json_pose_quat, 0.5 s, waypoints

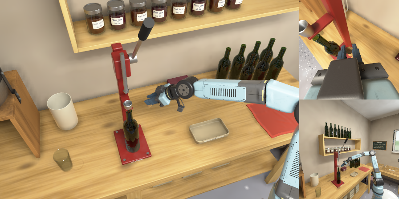R 817 -193 303, 78 9 -62, 13 -99 1, 22. Camera 438 499 1148, 33 -60 -73, -89 -46 -2
{"arm": {"position": [0.817, -0.193, 0.303], "rotation": [0.024, -0.898, -0.059, -0.436], "gripper": 0.022}}

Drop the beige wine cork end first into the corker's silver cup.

{"arm": {"position": [0.812, -0.122, 0.400], "rotation": [0.078, -0.883, -0.164, -0.433], "gripper": 0.013}}
